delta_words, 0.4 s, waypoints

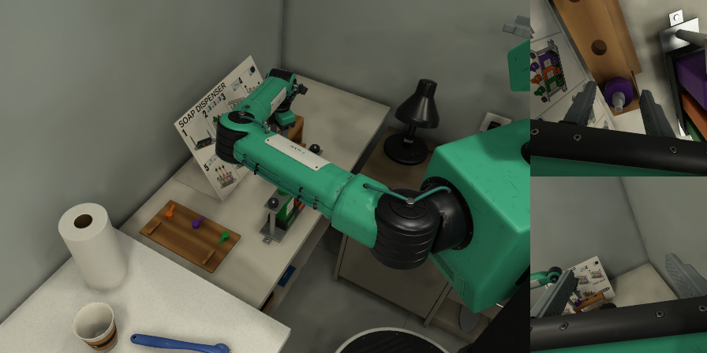R 663 606 1108, -77 7 64, 64 22 74, 110. L 52 986 1081, 0 100 0, 48 0 -88, 53. Base. Camera 1136, 1 74 68, 100 -1 0

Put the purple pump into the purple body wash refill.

R right 0 tipaway 0 L down 8 tipaway 0 B500500500
